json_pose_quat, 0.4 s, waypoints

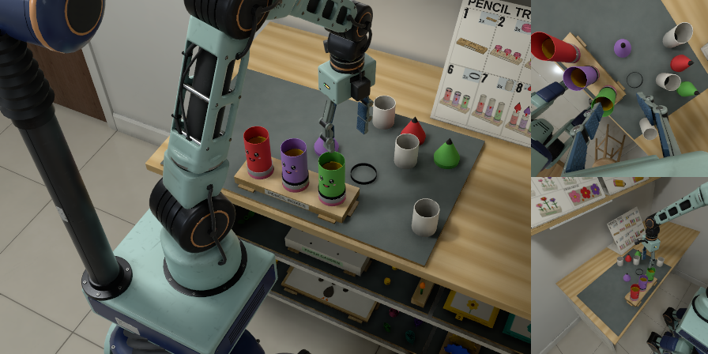R 428 -85 186, -1 0 -100, 90 -43 -1, 75. Base. Camera -486 -511 1189, 55 38 -74, 50 -86 -8
{"arm": {"position": [0.428, -0.085, 0.186], "rotation": [0.002, -0.846, -0.533, 0.002], "gripper": 0.075}, "base": [0.000, 0.000, 0.000]}

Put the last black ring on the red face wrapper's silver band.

{"arm": {"position": [0.475, -0.098, 0.174], "rotation": [0.000, -0.947, -0.322, 0.005]}}
